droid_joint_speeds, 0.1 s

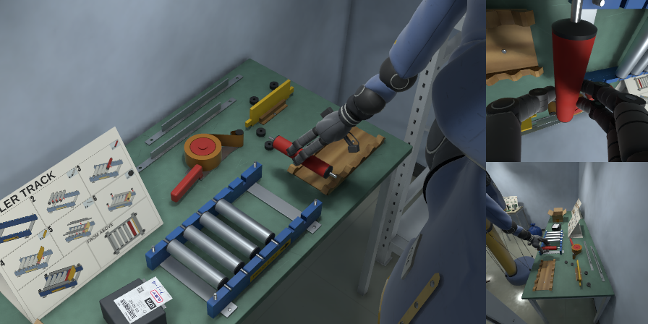R joints 18 109 -88 120 15 -10 33, 383 -714 140, 58 2 -81, 46 82 35, 30, tips 0 -27 176, 15 26 178, -15 25 178. Torso joints 888. Base. Camera 281 603 1460, 14 -68 -72, -98 -20 1

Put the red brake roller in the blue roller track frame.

[0.06, -0.17, 0.22, 0.21, -0.21, -0.31, 0.05, 0.90, 0.000, 0.000, 0.000, 0.000, 0.000, 0.000, 0.000, 0.000, 0.000, 0.000, 0.000, 0.000, 0.00]
